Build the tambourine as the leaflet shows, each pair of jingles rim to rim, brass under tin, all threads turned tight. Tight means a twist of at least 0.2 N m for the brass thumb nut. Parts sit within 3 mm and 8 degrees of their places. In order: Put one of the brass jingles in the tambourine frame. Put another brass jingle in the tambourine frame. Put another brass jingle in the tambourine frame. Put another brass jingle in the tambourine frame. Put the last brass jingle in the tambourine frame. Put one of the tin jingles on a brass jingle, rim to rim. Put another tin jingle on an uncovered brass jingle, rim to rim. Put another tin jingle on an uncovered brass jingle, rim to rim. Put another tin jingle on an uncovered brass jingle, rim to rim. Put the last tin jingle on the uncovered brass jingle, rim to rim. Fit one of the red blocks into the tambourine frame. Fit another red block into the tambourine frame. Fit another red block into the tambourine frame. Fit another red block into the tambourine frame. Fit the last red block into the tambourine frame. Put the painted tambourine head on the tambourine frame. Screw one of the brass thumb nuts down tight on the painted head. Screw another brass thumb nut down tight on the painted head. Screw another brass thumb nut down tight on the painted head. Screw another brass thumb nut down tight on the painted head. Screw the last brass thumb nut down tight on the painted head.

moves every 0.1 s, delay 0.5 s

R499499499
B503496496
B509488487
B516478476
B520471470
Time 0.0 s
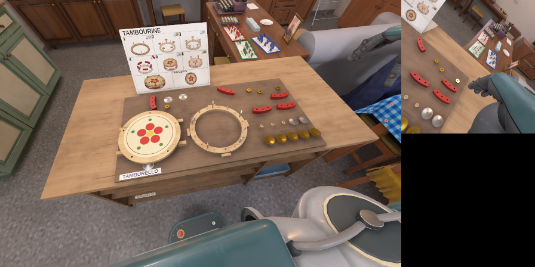C558 R615563342501600500473500596096t515488623i521606624m504606625r487607622l472604602e620537241

B519472472
B513481481
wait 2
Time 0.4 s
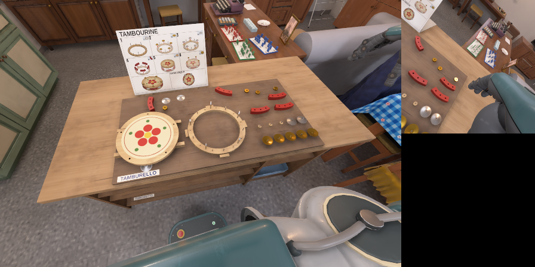C558 R616563343501600500473500596096t515488623i521606624m504606625r487607622l472604602e620537242

hold
hold
hold
hold
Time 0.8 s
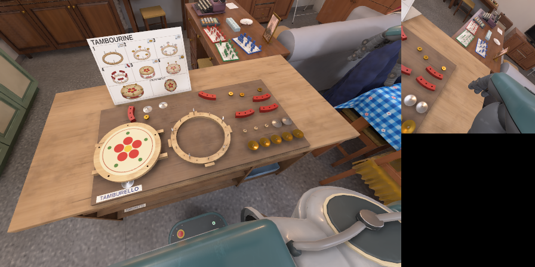C558 R615564342500600500473500596096t515488623i521606624m504606625r487607622l472604602e618537240

R499500500
hold
hold
hold
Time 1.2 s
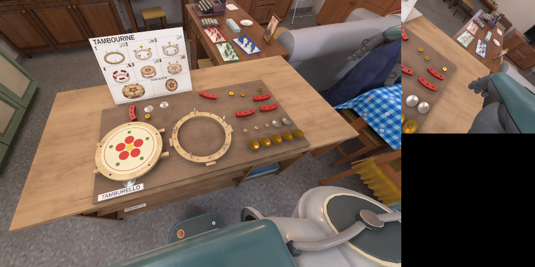C558 R615563342501600500473500596096t515488623i521606624m504606625r487607622l472604602e620537241

hold
R499496499e500497501
R499488499e500490501
R499479499e500483502
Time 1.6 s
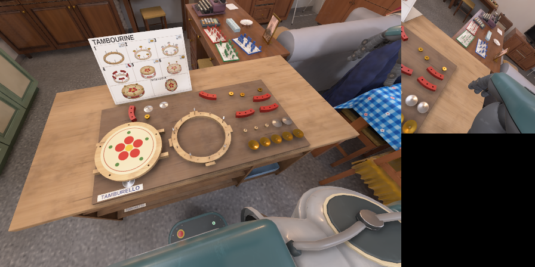C558 R615563342501600500473500596096t515488623i521606624m504606625r487607622l472604602e620537241

R498474499e500481503
R498477499e500482503
R499481500e501484502
R499480500e501481502
R499477500e500477501
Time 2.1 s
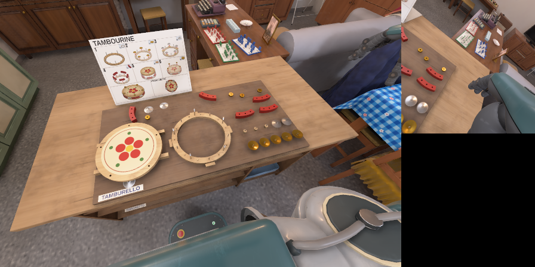C558 R615563342501600500473500596096t515488623i521606624m504606625r487607622l472604602e620538241

R498477499e500478501
R499479499e500480501
R499483499e500481500
R499490499e500484499
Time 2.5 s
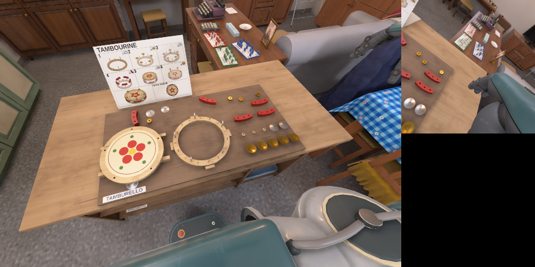C558 R615562342501600500473500596096t515488623i521606624m504606625r487607622l472604602e620538242

hold
hold
hold
hold
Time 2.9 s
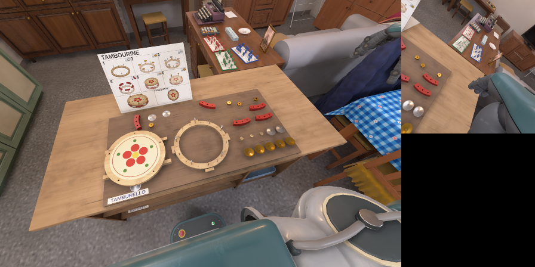C558 R615562342501600500473500596096t515488623i521606624m504606625r487607622l472604602e620538242

hold
hold
Ri498500500m500487500r500495501
Ri496500500m500461491r500472499l501485506
